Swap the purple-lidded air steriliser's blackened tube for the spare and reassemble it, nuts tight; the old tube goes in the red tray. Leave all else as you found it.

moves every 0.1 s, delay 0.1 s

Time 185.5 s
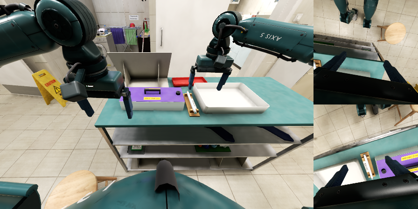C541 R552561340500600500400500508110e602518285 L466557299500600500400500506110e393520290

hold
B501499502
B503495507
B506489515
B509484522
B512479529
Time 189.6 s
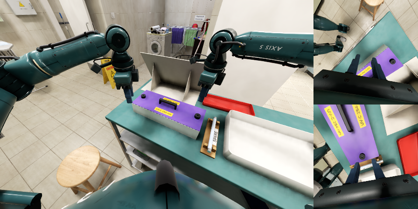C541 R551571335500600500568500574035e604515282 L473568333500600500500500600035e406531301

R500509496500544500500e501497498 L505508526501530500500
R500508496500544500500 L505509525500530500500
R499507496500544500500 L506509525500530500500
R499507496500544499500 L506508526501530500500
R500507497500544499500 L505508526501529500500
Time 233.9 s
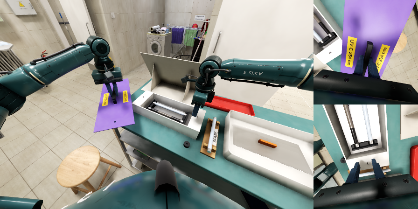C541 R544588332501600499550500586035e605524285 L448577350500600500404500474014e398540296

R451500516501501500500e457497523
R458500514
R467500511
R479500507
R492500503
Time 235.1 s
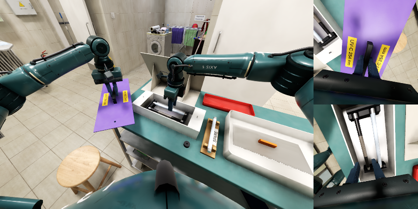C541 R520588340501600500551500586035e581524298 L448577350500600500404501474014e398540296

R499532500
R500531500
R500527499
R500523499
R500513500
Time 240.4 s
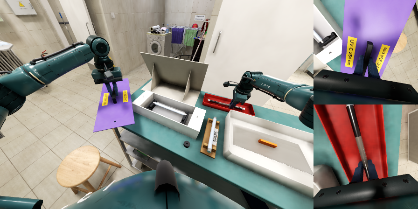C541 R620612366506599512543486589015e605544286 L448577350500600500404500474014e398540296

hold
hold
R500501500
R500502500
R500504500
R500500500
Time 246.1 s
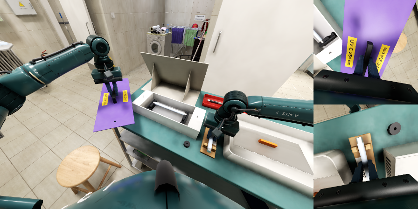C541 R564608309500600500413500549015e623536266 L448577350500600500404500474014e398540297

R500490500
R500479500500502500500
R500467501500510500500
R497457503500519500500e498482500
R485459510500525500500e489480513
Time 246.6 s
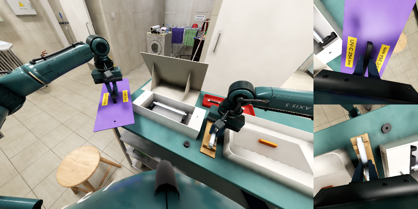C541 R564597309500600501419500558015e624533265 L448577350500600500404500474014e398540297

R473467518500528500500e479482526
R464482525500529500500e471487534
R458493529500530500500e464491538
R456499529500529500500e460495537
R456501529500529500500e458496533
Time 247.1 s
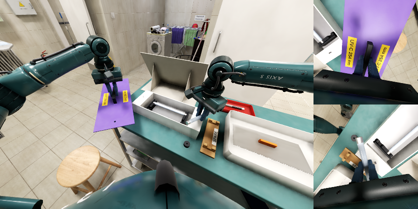C541 R546585322500600500461500592015e611525280 L448577350500600500404500474014e398540296

R455501530501530500500e455497530
R456501530501529500500e454498526
R456500530501529500500
R456501530501530500500
R457503529501530500500
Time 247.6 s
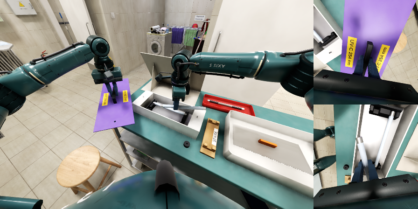C541 R521585338501600499517501599015e585523296 L448577350500600500404500474014e398540297

R460505527501528500500
R474514518501519501500
R488522509501510501500
R497516504
R500505501501501500500
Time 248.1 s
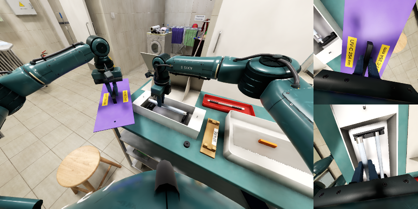C541 R506592349500600499551501586015e564528302 L448577350500600500404500474014e398540296

hold
hold
hold
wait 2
R499512500
R498524500
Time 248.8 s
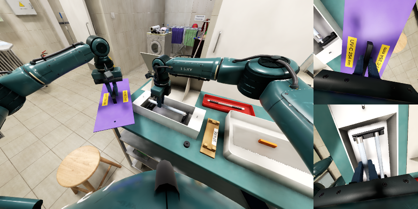C541 R506592349500600500551500586015e565529302 L448577350500600500404500474014e398540296

R498526499499499500500
R499521499
R500516499
R500511500
R500509500
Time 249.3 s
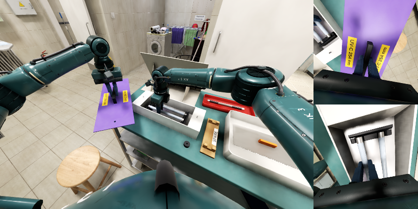C541 R506604349500600499551501586015e563535302 L448577350500600500404500474014e398540296

R500507500
R500504500
hold
hold
R500500500
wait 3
R500500500500500500520
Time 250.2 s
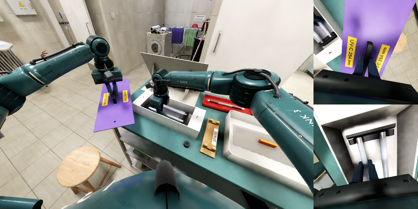C541 R506607349500600499551501586015e563537303 L448577350500600500404500474014e398540297

hold
hold
hold
hold
hold
R500494499
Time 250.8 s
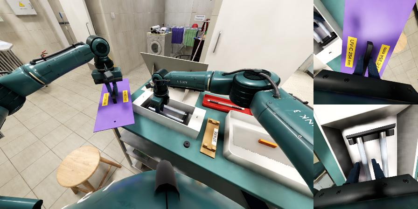C541 R506607349500600499551501586035e562537303 L448577350500600500404500474014e398540297

R500481499
R502467500
R504457499
R511457496
R528471490
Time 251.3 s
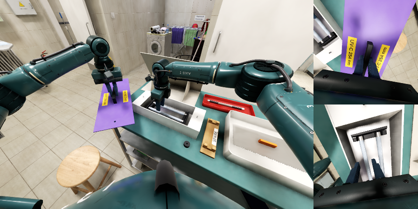C541 R506594348500600500551501586035e565530302 L448577350501600500404501474014e398540296

R542485485500500500500
R549495483
R549500482
R549501482
R550500482500499499500
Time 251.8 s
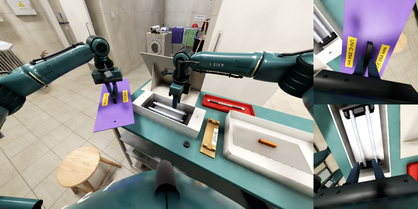C541 R525585342500600500551500586035e588524295 L448577350501600500404501474014e398540297

R550500482e541497474
R549500482e539497471
R549500482499500500500
R550500481
R550500482
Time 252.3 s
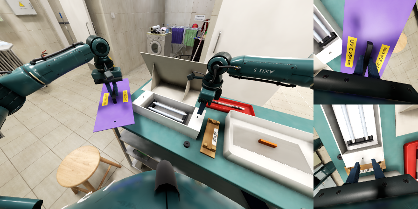C541 R555585330500600500550500587035e611524280 L448577350501600500404501474014e398540296

R548500483
R548500482499499500500
R549500482
R549500483
R549499483500500499500
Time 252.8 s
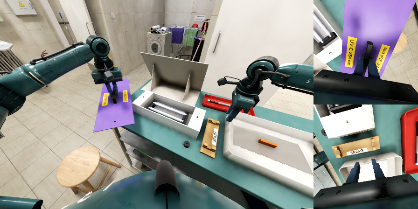C541 R583585320499600500549501587035e626528259 L448577350501600500404501474014e398540296

R548499482
R549500482
R549500482
R548502483500499500500
R546506483
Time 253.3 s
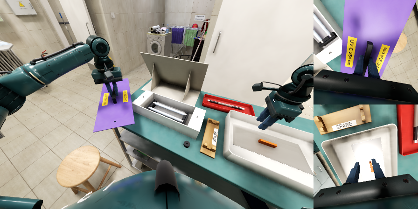C541 R610585310500600500549500587035e634534239 L448577350501600500404501474014e398540297

R539512485
R523520491
R509522497
R502512499
hold
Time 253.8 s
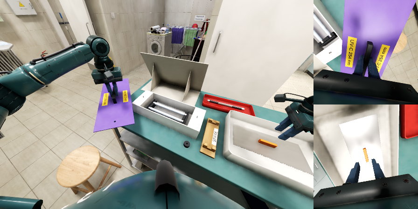C541 R627593303499600500548500588035e635538229 L448577350500600500404500474014e398540296

R500500500
hold
hold
hold
R501512500
R502524499500499500500
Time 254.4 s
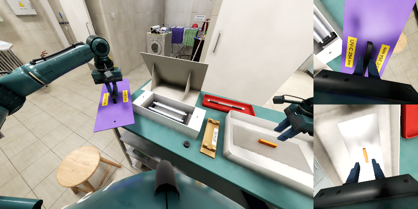C541 R627594303500600500548500588035e635538229 L448577350500600500404500474014e398540296

R501529499
R500529500
R500526499500500499500
R500521499
R500512500
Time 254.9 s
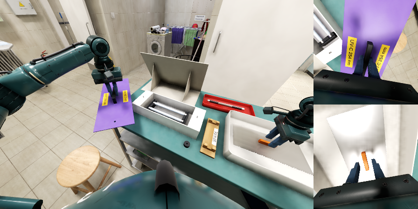C541 R627609303500600499547500588035e635539230 L448577350500600500404500474014e398540296

hold
hold
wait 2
R500500500500500500465
hold
hold
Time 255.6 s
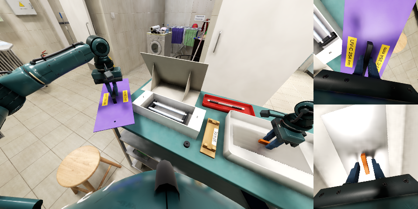C541 R627612303501600500548500588034e635539231 L448577350500600500404500474014e398540297

hold
hold
hold
R500495499
R500488500
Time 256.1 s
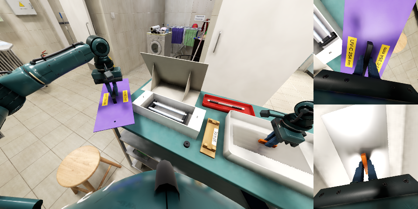C541 R627612303501600500548500588011e635539231 L448577350500600500404500474014e398540297

R500477500
R501467500
R498459501
R492453504
R481459508
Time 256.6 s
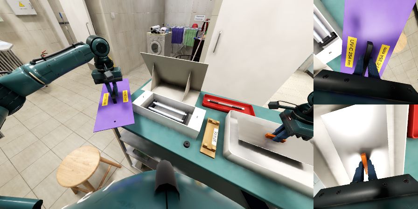C541 R627598303500600500548500588011e635538229 L448577350500600500404500474014e398540297

R468473514501501499500
R458486518
R454494519
R453499519501500499500e492490533
R453500519
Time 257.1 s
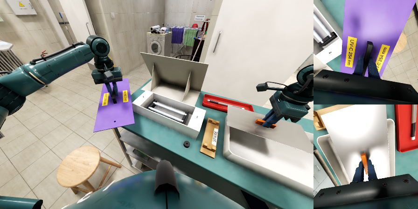C541 R609585311502600500548499588011e633535241 L448577350500600500404500474014e398540296

R453499519
R453499519501501500500
R453499519501501499500
R453499519
R453499519501500500500e475492537
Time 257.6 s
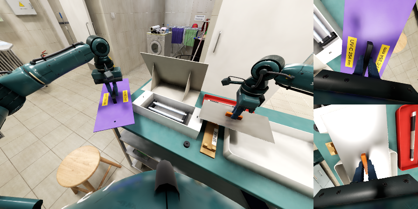C541 R583585322504600502549496587011e625531262 L448577350500600500404500474014e398540296

R453500519502501500500e472493536
R454499519502501499500e470495534
R454499519e467497533
R453499519501500499500e464496531
R452500519e460497530
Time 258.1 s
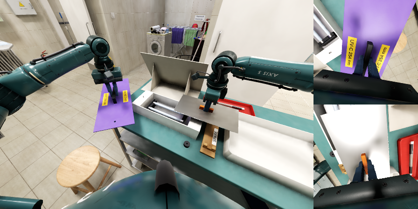C541 R559585332506600503550494586011e609528282 L448577350500600500404500474014e398540296

R453499519501500499500e458498527
R453499519e456498524
R454499519502501500500
R455499519
R461502516501500500500
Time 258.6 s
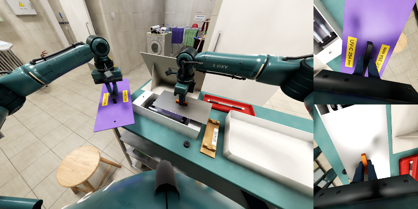C541 R530585345508600504551492586011e585527296 L448577350500600500404500474014e398540296

R473508511
R486508506
R496503502501500500500
R500500500
hold
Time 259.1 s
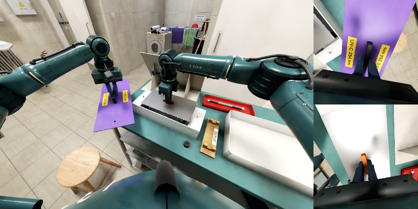C541 R517587350508600505551491586011e572529301 L448577350500600500404500474014e398540296

hold
hold
R500505500
R500511500
R500511500
R499508500
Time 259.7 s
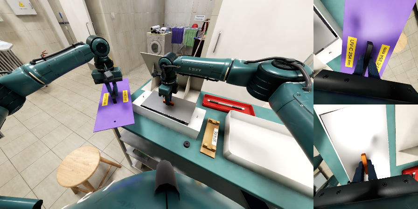C541 R517590350508600505551491586011e572530301 L448577350500600500404500474014e398540296

R496505499
R494505498
R495508498
R498511499499500501500
R500511500498500503500
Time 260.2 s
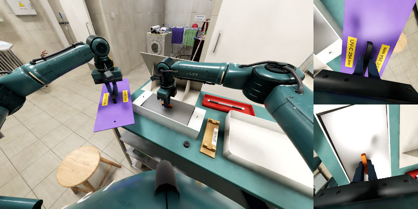C541 R516595350508600505551491586011e570533301 L448577350500600500404500474014e398540297

R501510500497500505500
R501509500497500505500
R502507500497500504500
R501504500
hold
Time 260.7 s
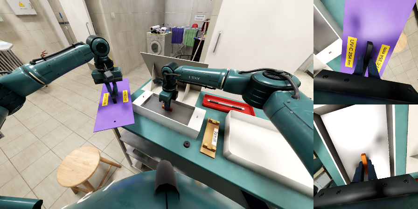C541 R516600350500600500551500586011e572537301 L448577350500600500404500474014e398540296

hold
R500500500
R500500500500500501524
hold
hold
hold
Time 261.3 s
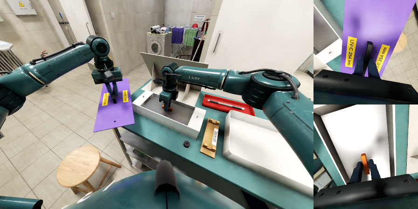C541 R516601350500600500551500586026e572538301 L448577350500600500404500474014e398540296

hold
hold
R501498500
R501485500
R501472498500499500500
R504468486500495500500
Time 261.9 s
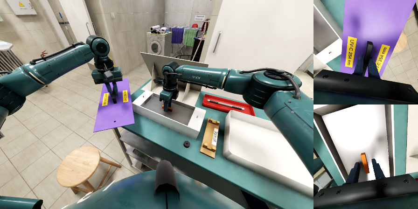C541 R516598350500600500551500586035e573536301 L448577350500600500404500474014e398540296

R509472472500490500500 L502499500500499500500
R514483461500484500500 L514499504500491500500
R516495455500480500500 L528500509500483500500
R518499452499478500500 L537501513500480500500
R518500451499478500500 L541502515501480500500
